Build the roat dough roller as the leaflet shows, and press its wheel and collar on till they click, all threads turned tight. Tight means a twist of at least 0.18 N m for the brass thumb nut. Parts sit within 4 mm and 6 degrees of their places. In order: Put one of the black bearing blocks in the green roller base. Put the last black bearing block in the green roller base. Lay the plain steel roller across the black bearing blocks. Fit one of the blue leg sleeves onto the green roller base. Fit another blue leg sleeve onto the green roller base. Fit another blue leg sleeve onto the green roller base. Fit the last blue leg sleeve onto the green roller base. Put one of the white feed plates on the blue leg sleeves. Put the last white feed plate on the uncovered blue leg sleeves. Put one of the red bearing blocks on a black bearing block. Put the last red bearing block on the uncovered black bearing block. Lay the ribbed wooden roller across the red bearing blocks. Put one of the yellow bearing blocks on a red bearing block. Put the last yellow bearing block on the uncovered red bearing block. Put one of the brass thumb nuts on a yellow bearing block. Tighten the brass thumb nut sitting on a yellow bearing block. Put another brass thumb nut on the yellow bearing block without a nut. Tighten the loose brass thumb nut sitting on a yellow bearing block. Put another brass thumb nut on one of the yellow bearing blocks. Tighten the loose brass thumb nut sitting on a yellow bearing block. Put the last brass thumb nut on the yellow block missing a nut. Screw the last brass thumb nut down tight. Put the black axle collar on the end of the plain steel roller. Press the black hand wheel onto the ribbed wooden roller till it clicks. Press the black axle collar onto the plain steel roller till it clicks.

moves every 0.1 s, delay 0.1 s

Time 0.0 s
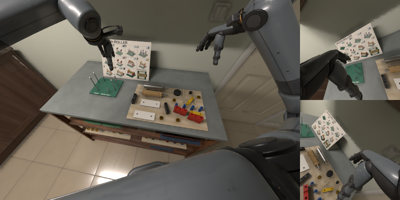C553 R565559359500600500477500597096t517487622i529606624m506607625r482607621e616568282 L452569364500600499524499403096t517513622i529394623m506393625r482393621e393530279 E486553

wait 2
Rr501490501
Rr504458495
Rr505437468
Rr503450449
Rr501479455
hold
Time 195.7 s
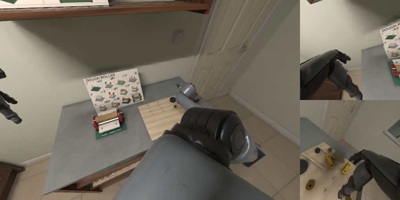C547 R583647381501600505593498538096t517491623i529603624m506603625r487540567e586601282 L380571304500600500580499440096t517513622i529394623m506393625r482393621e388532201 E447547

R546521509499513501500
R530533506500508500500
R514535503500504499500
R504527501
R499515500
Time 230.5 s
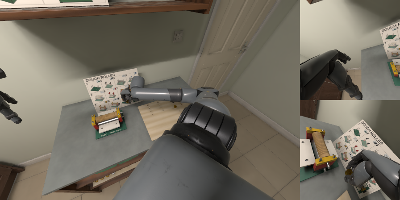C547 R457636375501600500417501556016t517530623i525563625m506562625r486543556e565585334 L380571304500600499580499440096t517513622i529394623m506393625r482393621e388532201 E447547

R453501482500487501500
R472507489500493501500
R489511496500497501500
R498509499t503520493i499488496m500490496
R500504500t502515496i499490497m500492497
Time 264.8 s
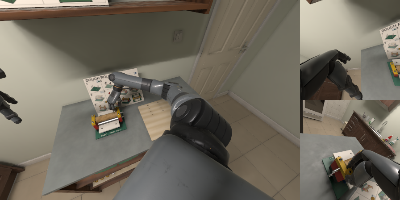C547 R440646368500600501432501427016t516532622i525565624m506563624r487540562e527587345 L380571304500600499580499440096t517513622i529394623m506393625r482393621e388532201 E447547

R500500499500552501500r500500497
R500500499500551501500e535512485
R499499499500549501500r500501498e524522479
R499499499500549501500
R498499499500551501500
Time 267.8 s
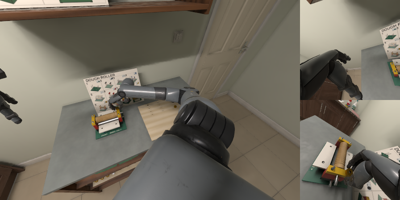C547 R440646368500600502401500485029t516524623i526569624m506569624r487540565e547590340 L380571304500600499580499440096t517513622i529394623m506393625r482393621e388532201 E447547

R499499500499448500500
R499499500499447499500r500500501
R499499499500446499500
R499500499500445499500
R499499499500445499500
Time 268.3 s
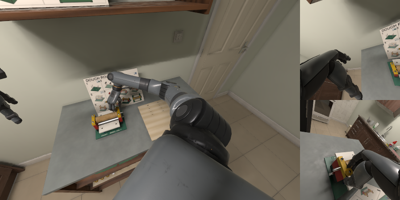C547 R440646368499600501458500409029t516524623i526569624m506569624r487541566e524586345 L380572304500600499580499440096t517513622i529394623m506393625r482393621e388532201 E447547

R499499499500447499500i500501500
R499499500500462499500
R500499500500483499500
hold
hold
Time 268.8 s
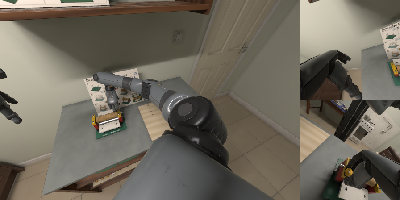C547 R440646368499600500521500402029t516524623i526570624m506569624r487541567e502581343 L380572304500600499580499440096t517513622i529394623m506393625r482393621e388532201 E447547

hold
hold
R499500499500503500500t501504500i500498500m500497500
R500500499500509500500t501509500i499492500m500491500
R501500500500527500500t500501500i500499500m500500501
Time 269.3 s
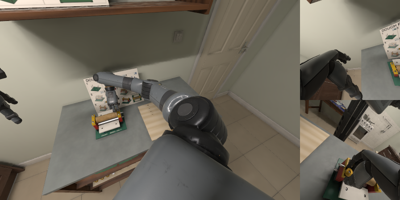C547 R439646368499600500518500402025t517526623i525569624m506568624r487541567e502581343 L380572304500600499580499440096t517513622i529394623m506393625r482393621e388532201 E447547

R501500500499544500500t501507498i500498499m500498499r500500499e544510507
R502500500499552501500t501514495i500495498m500495497r500500497
R502499500500553501500t502519494i499491498m500492497
R501499499500554501500r500500497
R500499498500554501500i499490497m500493497r500500497
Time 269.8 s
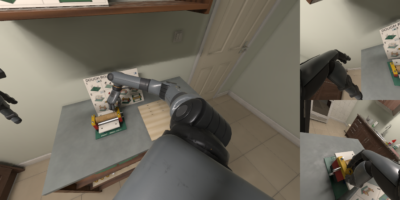C547 R440646368500600501438501421016t516533622i525567624m506564624r487541564e524586345 L380571304500600499580499440096t517513622i529394623m506393625r482393621e388532201 E447547

R500500499500553501500r500500497
R499500498500551501500r500500497e539507488
R499499498500550501500i499490498r500500497e529518481
R498499498500551502500
R498499498500552502500r500501498
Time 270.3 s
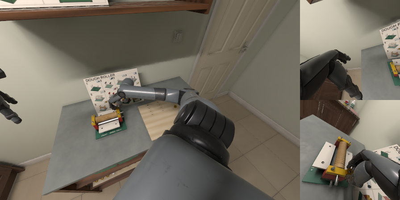C547 R440646368501600500400501507016t516532622i525566624m506563623r487541559e547592339 L380571304500600499580499440096t517513622i529394623m506393625r482393621e388532201 E447547

R498499499500553501500
R497499499500553500500
R497499500500554500500t504517495m500494498r500501499
R497499500501554500500
R498499500501554499500
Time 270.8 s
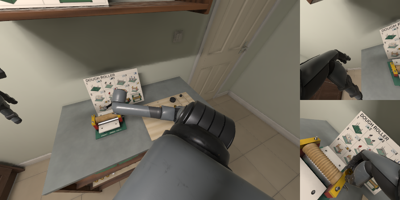C547 R440646368499600499453500588016t516531623i525565624m506563623r487542557e542609325 L380571304500600499580499440096t517513622i529394623m506393625r482393621e388532201 E447547

R497499501500554499500
R497499501500552499500
R498499500501536499500
R498499500501514499500
hold
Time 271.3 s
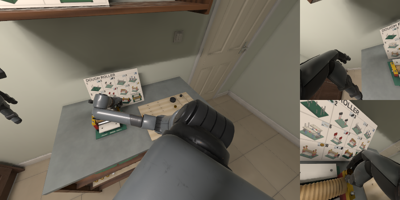C547 R440646368499600500532500595016t516531623i525565624m506563623r486543557e518616316 L380572304500600499580499440096t517513622i529394623m506393625r482393621e388532201 E447547

hold
R499499500499497499500t504515495i499493498m500496498
R499499500499491499500t502507498i500497499m500498499e509498506
R499499501500474500500t500499500i500501500m500501500
R500499501500456500500
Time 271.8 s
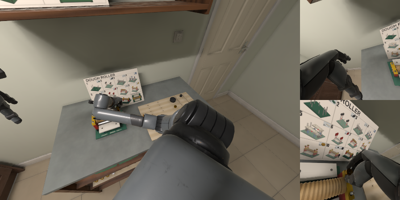C547 R440646368499600500522500597017t516531623i525565624m506563623r486543557e519616316 L380572304500600499580499440096t517513622i529394623m506393625r482393621e388532201 E447547

R501500500500447499500t500499500i500502500m500502500e550488518
R501501499500446499500t499499500i500503500m500502500
R501501500500446500500t499498500i500504500m500503500
R501500500500445500500i500502500m500502500
R501500500500445500500
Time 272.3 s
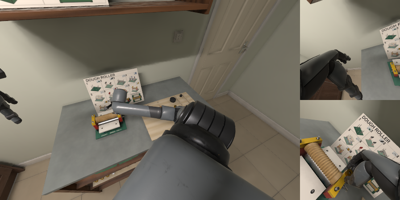C547 R440646368500600501432500574025t516527623i526569624m506567624r486543557e542609325 L380571304500600499580499440096t517513622i529394623m506393625r482393621e388532201 E447547

R501500501500446500500t500498500r500499502
R501500501500448500500m500501500r500499505
R501500502499449500500t501498500m500502501r500498506
R500500502499449500500r500499506
R499499501499448500500r500499505
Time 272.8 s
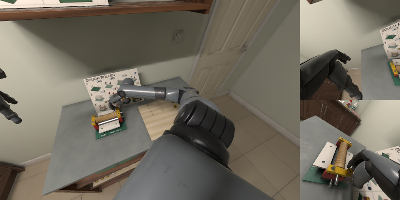C547 R440646368500600501401500484028t516525623i526569624m506569624r487541562e547591340 L380571304500600499580499440096t517513622i529394623m506393625r482393621e388532201 E447547

R499499500499447500500
R499498500500446500500
R499499499500445500500i500501500
R500501499499446499500
R499500499500447499500
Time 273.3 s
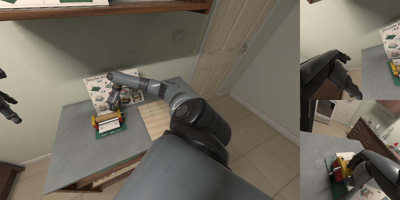C547 R440646368499600500460500408029t517524623i526569624m506569625r487540566e523586345 L380571304500600499580499440096t517513622i529394623m506393625r482393621e388532201 E447547

R499500500501448499500i500500501
R499499500500464499500
R500499500500485499500
hold
hold
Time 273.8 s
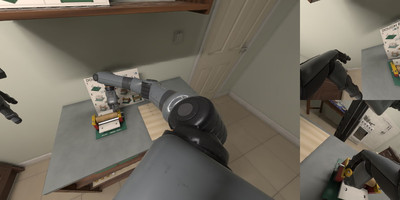C547 R440646368499600499522499402029t517524623i526570625m506569625r487540566e501581343 L380572304500600499580499440096t517513622i529394623m506393625r482393621e388532201 E447547

hold
hold
R499500500500503500500t500504500i499494499m500495500
R500501500500509500500t500510500i499493499m500490500
R501501500500527500500i499494500m500495500
